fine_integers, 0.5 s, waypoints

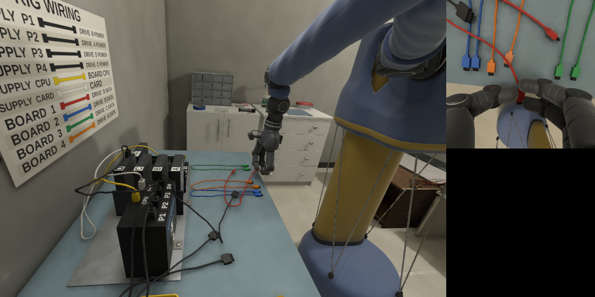R 116 -681 841, 1 -9 -100, -100 -9 0, 3, tips 0 -15 159, 15 6 161, -15 13 161. Base. Camera 787 -902 1231, -91 9 -41, 7 100 7
11604,-68053,84119,22711,-20836,1054,269,0,-1545,15916,1517,601,16128,-1517,1346,16116,0,0,0

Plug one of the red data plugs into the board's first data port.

11092,-64727,80743,22946,-20942,721,0,0,-1146,15723,1517,146,15863,-1517,867,15907,0,1,2
